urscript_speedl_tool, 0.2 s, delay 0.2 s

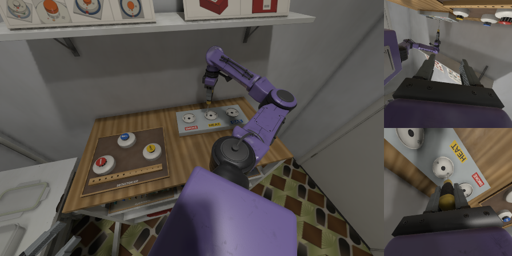R 102 437 623, 0 100 0, -36 0 -93, 30. L -344 453 10, 46 6 89, -89 1 46, 60. Base. Head -62 49. Camera 646, 0 76 66, 100 0 0

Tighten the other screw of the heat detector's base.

speedl(in_tool([-0.002, -0.009, -0.001, 0.00, -0.01, -1.95]), a=5) # right
rq_move(199) # right
speedl(in_tool([0.000, 0.000, 0.000, 0.00, 0.00, 0.00]), a=5) # left
rq_move(91) # left
set_base([0.000, 0.000, 0.00])
set_head([0.00, 0.00])
